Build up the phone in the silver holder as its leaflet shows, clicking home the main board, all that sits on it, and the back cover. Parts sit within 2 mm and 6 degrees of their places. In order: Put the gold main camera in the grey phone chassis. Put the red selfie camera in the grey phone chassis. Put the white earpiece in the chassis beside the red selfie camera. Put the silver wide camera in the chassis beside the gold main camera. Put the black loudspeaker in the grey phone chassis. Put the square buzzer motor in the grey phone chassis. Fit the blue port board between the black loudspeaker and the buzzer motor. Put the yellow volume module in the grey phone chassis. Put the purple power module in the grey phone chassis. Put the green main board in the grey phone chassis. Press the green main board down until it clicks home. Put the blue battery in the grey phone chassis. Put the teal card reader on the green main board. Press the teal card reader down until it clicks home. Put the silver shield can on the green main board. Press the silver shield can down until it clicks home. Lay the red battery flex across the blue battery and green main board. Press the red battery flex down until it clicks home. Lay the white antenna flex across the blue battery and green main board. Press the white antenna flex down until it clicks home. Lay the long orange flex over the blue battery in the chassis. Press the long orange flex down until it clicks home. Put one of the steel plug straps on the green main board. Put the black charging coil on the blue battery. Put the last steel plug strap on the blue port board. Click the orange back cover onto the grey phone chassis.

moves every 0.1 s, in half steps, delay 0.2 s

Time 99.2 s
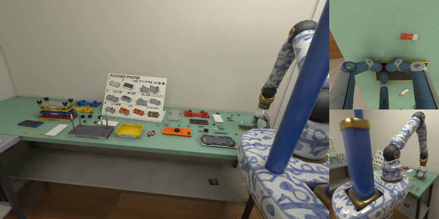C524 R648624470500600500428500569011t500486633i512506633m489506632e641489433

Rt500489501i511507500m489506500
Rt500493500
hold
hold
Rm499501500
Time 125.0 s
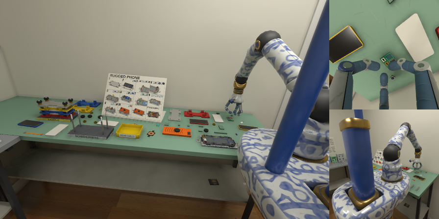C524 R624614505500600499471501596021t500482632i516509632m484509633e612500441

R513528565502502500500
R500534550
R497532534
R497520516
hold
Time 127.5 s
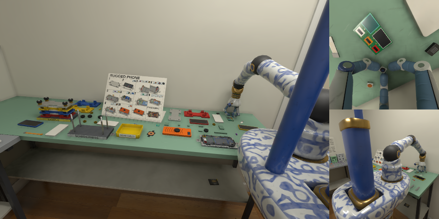C524 R629628524500600500471500596021t500482632i516509632m484509632e620525453

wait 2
R500496500i500500501
R500494500t500502500i498499501m502499500
Rt500505500i496497500m504498500
Rt500505500i495497500
Rt500504500i495497499m504498500
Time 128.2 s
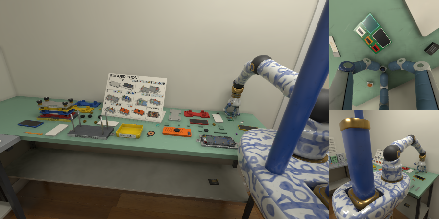C524 R629627524500600500471500596020t500482633i516509633m484509632e620525453

Rt500500499i499500499m501500500
Rt500501498i497498497m503498498
Rt500502498i496498497m504498497
hold
hold
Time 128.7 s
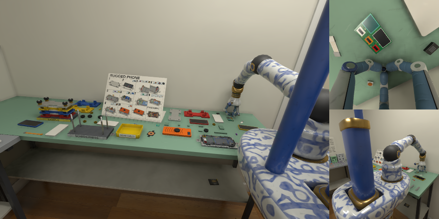C524 R629627524500600500471500596012t500486632i512507633m487507633e620525453

R502478494
R501456482
R501442456
R493444432
R463460415500502500500
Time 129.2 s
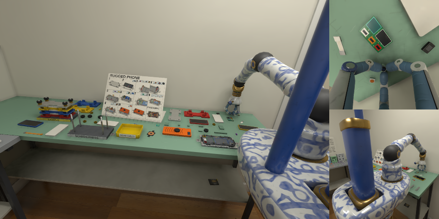C524 R629623523500600501471499596012t500487632i512506633m487507632e619520452

R432480405498506500500
R416494404498510500500
R412498405498512500500
R412496407498514500500
R410496407498514500500
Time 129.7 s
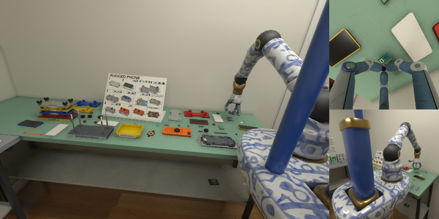C524 R618614501500600501475499597012t500487632i512506633m487507632e611498439

R410496407498514500500
R412496407498516500500e443472442
R415498408498516500500
R415498408498514500500
R415496408498514500500
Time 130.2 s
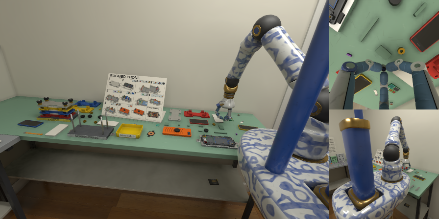C524 R595613476500600501489499599012t500487632i512506633m487507632e596487425

R415496410500514500500
R415498412500514502500
R419500416498512502500
R430506427498508500500
R443514440498506500500
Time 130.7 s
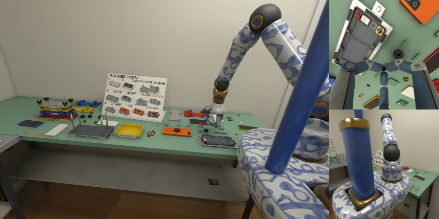C524 R572613452500600501502499600012t500487632i512506633m487507632e584482408

R465526463
R485534483500502500500
R496524494
hold
R502500500
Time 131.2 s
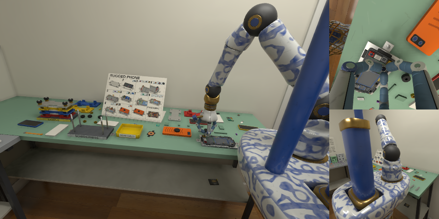C524 R559618438501600500507500600012t500487632i512506633m487507632e576485401

hold
R500502500
R498512500500504502500
R496520502500508502500
R498516502
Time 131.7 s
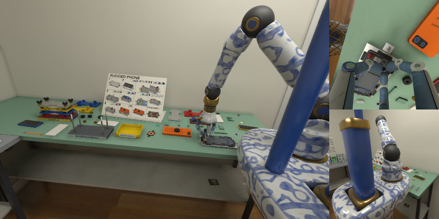C524 R559619438501600500507500600012t500487632i512506633m487507632e576485402

hold
hold
hold
hold
R500500500
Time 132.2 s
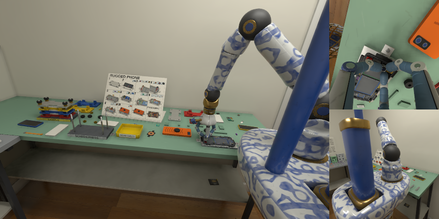C524 R559622438500600500511500599012t500487632i512506633m487507632e575487404

R498502500
R498504500498502500500
R500504500
R502504500500500500500
R500504500
R500504500
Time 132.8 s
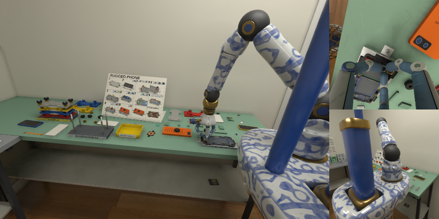C524 R559623438500600500512500599012t500487632i512506632m487507632e574488405

R500500500i496499497m503499499
hold
hold
hold
hold
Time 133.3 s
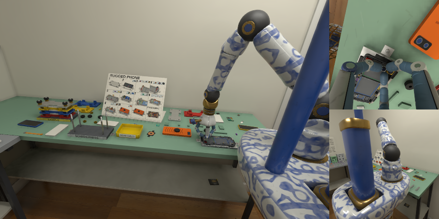C524 R559623438500600500512500599012t500487632i512506632m487507632e574488405

hold
Rt500501499i497499498m502499499
Rt500501500i499500500m501500500
Rt500499500i501500500m499500500
Rt500498500i501501500m499501500
Rt500497500i502501500m498501500
Rt500497500i503502500m497502500
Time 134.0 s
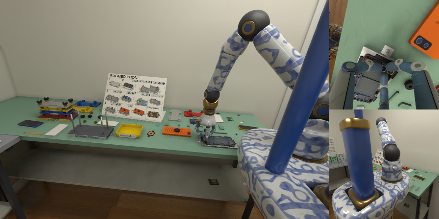C524 R559623438500600500512500599013t500486632i512506632m487507632e574488405

Rt500497500m496502500
Rt500497500
Rm499501501
hold
Rt500500501m501499500
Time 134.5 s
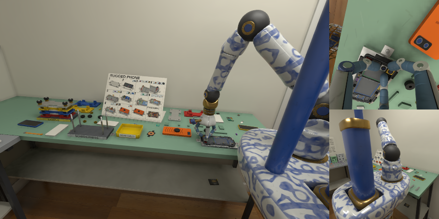C524 R559623438500600500512500599021t500482631i516508632m483510632e574488405

Rm501499500
Rt500501500
R500496500
R500482500
R500468500i501501500
R500458500t500499501
R500458500
R500474500
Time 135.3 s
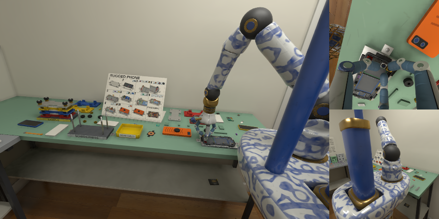C524 R559620438500600500511500599020t500482632i516509632m484509632e576486403

Rm499501500
R500498500
hold
Ri500500501m500500501
Rt500506504i498500505m501499506
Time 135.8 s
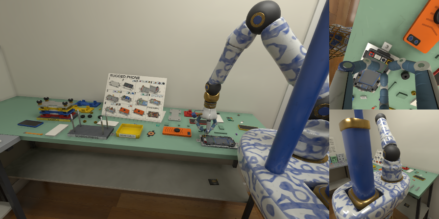C524 R559614438500600500511500599022t500482633i517509633m484509632e578482399

Rt500524507i497501515m498501516
Rt500540502i497502519m502498519
Rt500543492i497502515m501499515
Rt500528490m504497507
Rt500514492i496499502
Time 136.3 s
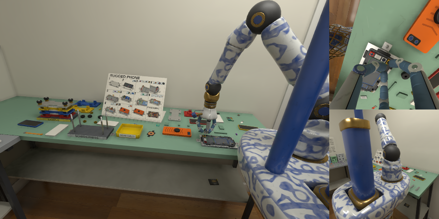C524 R559614438500600500511500599015t500504641i516512648m481511649e578482399

Rt500503498i497499500m504498499
Rt500496504i496497496m506496495
Rt500488509i496495483m505498483
Rt500477512i502497465m503499466
Rt500477510i507501460m494504460
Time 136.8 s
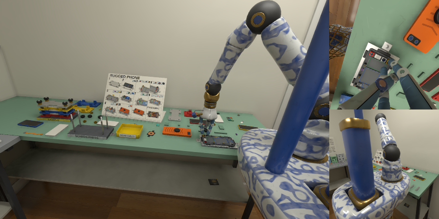C524 R559614438500600500511500599025t500531632i511511654m487507654e578482399

Rt500480507i509504471m491506471
Rt500481509i502503487m499504483
Rt500491504i503502497m497503497
Rt500496501i501501498m498501498
R500496502
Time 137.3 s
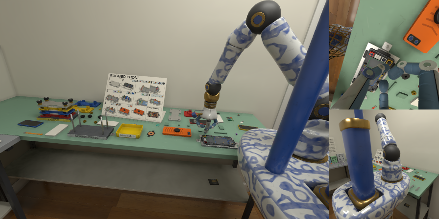C524 R559614438500600500511500599009t500504646i515509611m485508610e578482399

R505476510t500499500
R514460523502500500500
R532466552504498500500
R547482583506498500500
R556496602506496498500
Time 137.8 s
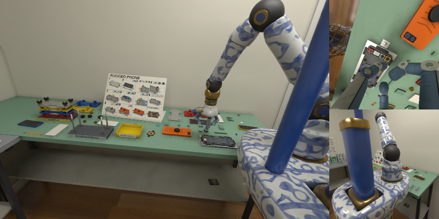C524 R560610440500600501511499599009t500500647i516509609m484509608e580480398

R561502608510496497500
R563504607512496497500
R565504609512494499500
R563504611512494499500
R563504609514496499500
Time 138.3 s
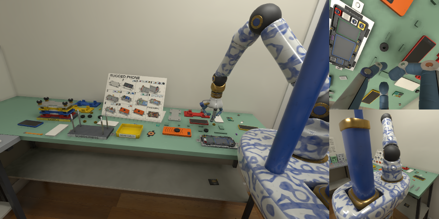C524 R574608466501600507508493599009t500500647i516509609m484509608e586483411

R563504609514496497500e520532553
R563504607512494497500e522536552
R561504610512494499500
R561504610512496499500
R559506608510498499500
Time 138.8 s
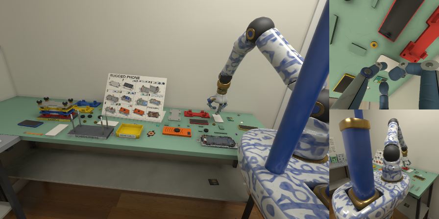C524 R591609496502598517503483598009t500500647i516509609m484509608e592491426

R550512602508498499500
R531526588
R512536573
R499534558
R495526542
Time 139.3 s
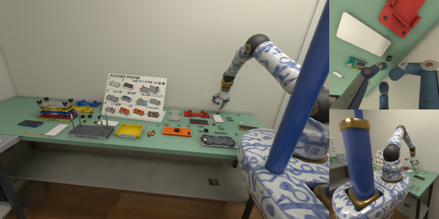C524 R605612523502597523500477597009t500500647i516509609m484509608e601506441

R496514522502500500500
hold
hold
hold
R500500500
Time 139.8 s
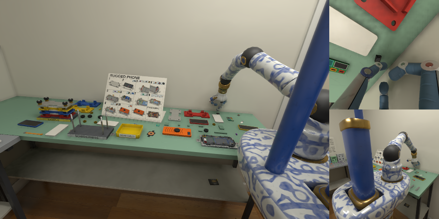C524 R604618533502597523500477597009t500500647i516509609m484509608e603517447

R500504502
R500510504500502502500
R500512502
R500510502502502502500
R500510502502502500500
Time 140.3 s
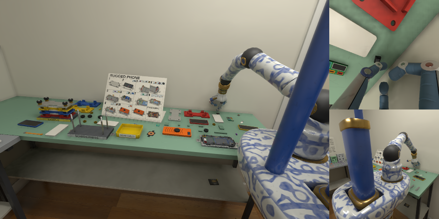C524 R604619533502597524501476597009t500500647i516509609m484509608e603517448

R500510502
R500512502
R500512502
R500510502
R500508500
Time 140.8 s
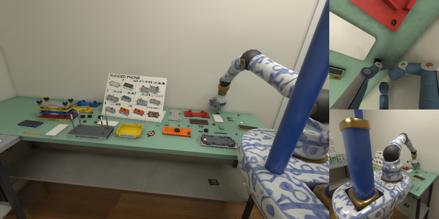C524 R604622534502597525502475597009t500500647i516509609m484509608e603519448

hold
R500502500
hold
hold
R506500494
R509500485
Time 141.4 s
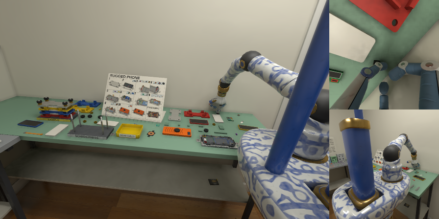C524 R604624534502597525502475597010t500501646i516509609m484509608e603521449

R511500483
R509500485
R511500485
R509498485t500499501
R505494492t500498501
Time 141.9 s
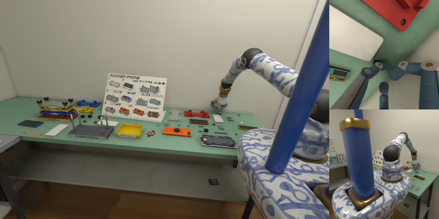C524 R606624531502597525502475597010t500501646i516509609m484509608e603518448

R500488496t500499500
R498474494
R497466492t500501500
R500474494
hold
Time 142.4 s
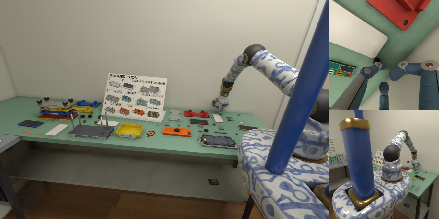C524 R607620529502597525502475597010t500499647i516509609m484509608e604514446

hold
hold
R500484500
R500472500
R500478500
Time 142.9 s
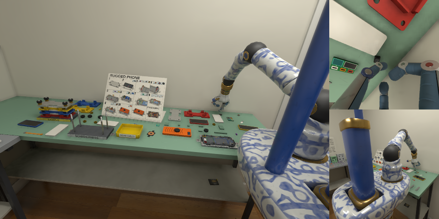C524 R607618528502597525502475597009t500500647i516509609m484509608e603511445

hold
hold
hold
Rt500499500m500500501
Rt500488504i503502511m497502512
Rt500461508i518510530m483510531
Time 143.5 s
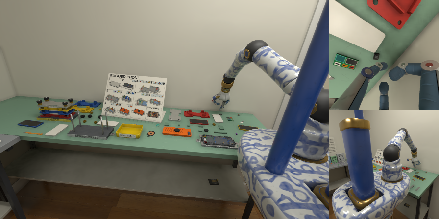C524 R607614528502597525502475597009t500500647i516509609m484509608e603509444

Rt500443505i540523537m460523537
Rt500439497i548527524m452528524
Rt500456492i533519508m467520508
Rt500476493i518511499m482511499
hold
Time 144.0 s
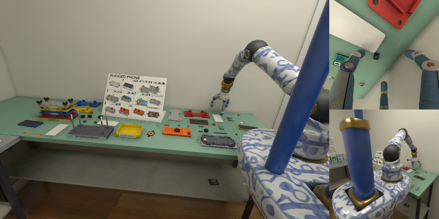C524 R607614528502597525502475597120t500434652i559534648m440534649e603509444

Ri504502499
Rt500504500i498498500m502499500
Rt500510500i492495500m507496500
Rt500512500i490494500m509494500
Rt500509499i491495499m508495499
Rt500506499i491495499m508495499
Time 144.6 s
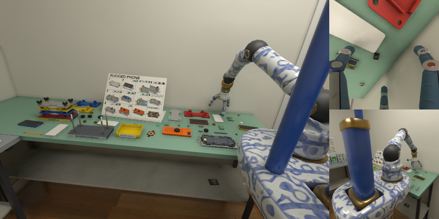C524 R607614528502597525502475597138t500424647i567538647m433539647e603509444

Rt500505500i490494500m509495500
Rt500505500i489494500m510495500
Rt500506500i489494500m510494500
Rt500507500i490494500m510494500
Rt500508500i489494498m510494500
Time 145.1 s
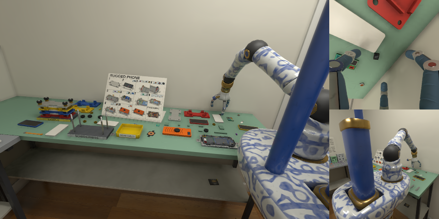C524 R607614528502597525502475597106t500436647i551529647m447530647e603509444

Rt500508500i490494495m510494498
Rt500508500i490494491m510494494
Rt500508500i489493488m510494489
Rt500510497i490494491m511494488
Rt500512492i491495495m510495492
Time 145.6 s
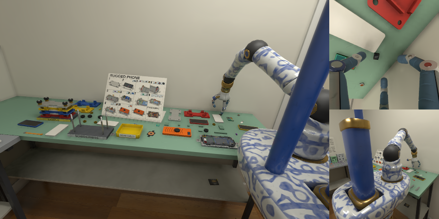C524 R607614528502597525502475597073t500448647i534519641m463521644e603509444

Rt500512489i492495499m509495496
Rt500512490i495498500
Rt500510494i496498500m505497500
Rt500508497m504498500
Rt500506499
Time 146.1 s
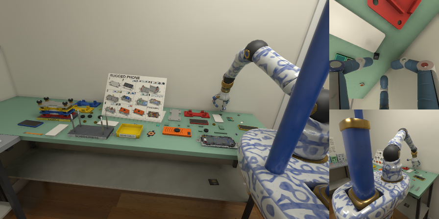C524 R607614528502597525502475597039t500467636i520512633m478513633e603509444

Rt500504500
Rt500504500
Rt500503500
hold
hold
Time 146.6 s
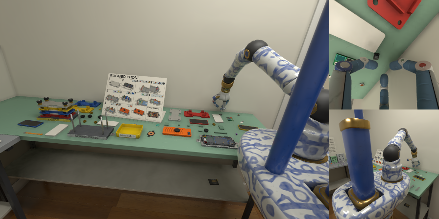C524 R607614528502597525502475597028t500477633i518511633m482511633e603509444

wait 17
R502496496
R503486482498498500500
R505476463492492499500
R510484449474474498500e512484495
R512502453460458497500
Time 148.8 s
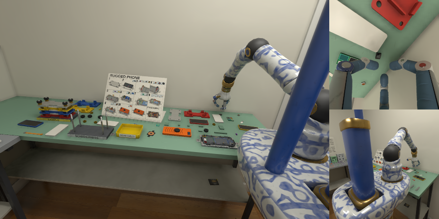C524 R607612526502597524501476597027t500479633i518511633m482511633e604507443

R508528495464464499500
R501546536480480500500
R500550546492492501500
R499542534
R499524518
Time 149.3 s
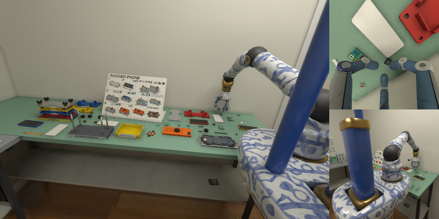C524 R609618523500600500476500597026t500479633i518511633m482511633e608516449

hold
hold
R500498500500500500500
hold
R500500500
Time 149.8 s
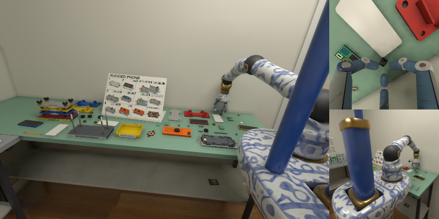C524 R609622526500600500476500597026t500479633i518511633m482511633e610526452

hold
R500504498
R500508498
R500510500
R500510500
R500510500
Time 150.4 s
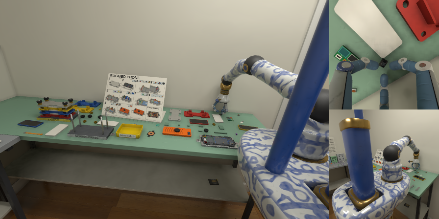C524 R609623526500600500476500597026t500479633i518511633m482511633e610526452

R500510500
R500510500
R500510500
R500510500
R500510500
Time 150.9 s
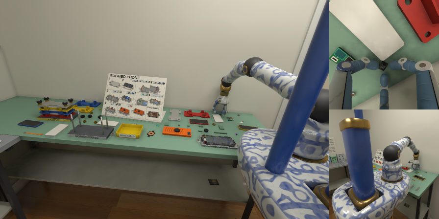C524 R609626526500600500476500597026t500479633i518511633m482511633e610528453

R500510500
R500510500
R500500500
hold
hold
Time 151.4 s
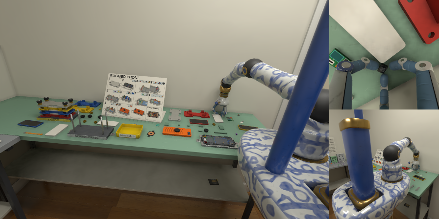C524 R609628526500600500476500597026t500479633i518510632m482511633e610530453

hold
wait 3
R500496500
R500492500t500502500i498499500m502498500
Rt500505500i496498500m504497500
Ri496497500m504497500
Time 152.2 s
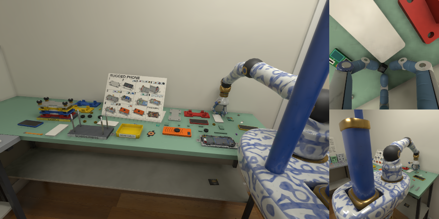C524 R608627526500600500476500597026t500479633i518510633m482511633e610529453

Rt500504500i496497500m504498500
Rt500504500i496497500m504498500
Rt500500499i498499499m502499499
Rt500502498i496498497m504498497
hold
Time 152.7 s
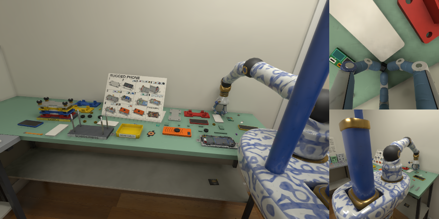C524 R608626526500600500476500597016t500484634i514508634m486508633e610529453

Ri497499498
Rm503498498
hold
R500498498
R502482494
R501462486
R501446466
R501442442
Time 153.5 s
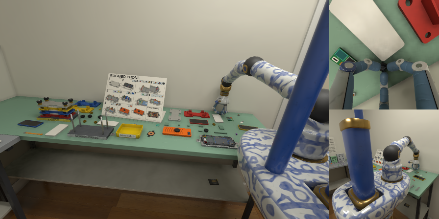C524 R609624525500600500476500597016t500484633i514508632m486508633e610527452

R499454416500502500500
R492470394498504500500
R483486385498508500500
R477494383498512500500
R475498384498514500500
